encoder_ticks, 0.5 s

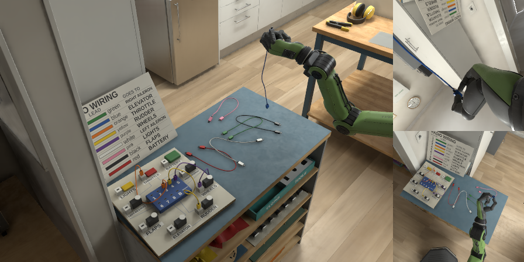R joints 48 35 112 -54 -78, 618 -423 1355, 48 -79 39, 84 54 4, 2, tips 18 34 107, 18 57 108, 7 45 66, -10 42 59. Torso joints 667. Base. Camera 557 790 1941, 21 -72 -66, -97 -24 -4
2589,2448,3320,1436,1162,2,18,34,107,18,57,108,7,45,66,-10,42,59,667,0,0,2048

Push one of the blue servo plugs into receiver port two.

2624,2240,3348,1396,1011,0,19,37,105,20,55,106,7,45,67,-10,41,59,667,0,0,2048
